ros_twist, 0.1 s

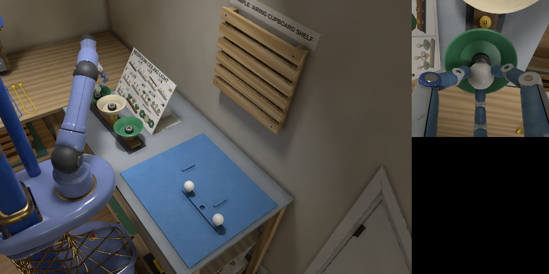R 365 508 154, 0 0 -100, -95 31 0, 37, tips 0 -26 146, 24 14 146, -23 13 147. Base. Camera -50 -908 1200, 46 54 -70, 81 -58 8

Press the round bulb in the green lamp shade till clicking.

twist: {linear: {x: 0.000, y: 0.000, z: 0.000}, angular: {x: 0.00, y: 0.00, z: 0.00}}
gripper: {position: 0.020}
thumb: {thumb_x: 0.000, thumb_y: 0.051, thumb_z: -0.019}
index: {index_x: -0.061, index_y: -0.030, index_z: -0.029}
middle: {middle_x: 0.068, middle_y: -0.029, middle_z: -0.028}
cmd_vel: {linear: {x: 0.000, y: 0.000}, angular: {z: 0.00}}
